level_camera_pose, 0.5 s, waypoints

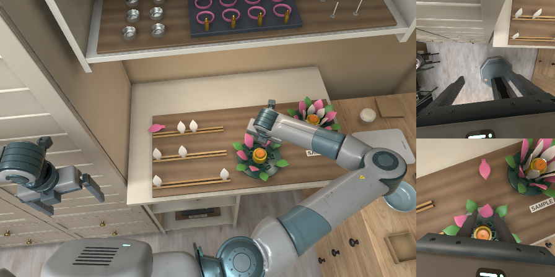R 182 1052 598, 12 95 28, 91 1 -41, 49. L -396 798 267, 0 100 0, 97 0 26, 128. Base. Camera 1120, -4 86 50, 100 4 0
R546763400512595528591501459049 L401699317500600500597500526128 B500500500

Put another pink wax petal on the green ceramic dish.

R548750410511592538594502467049
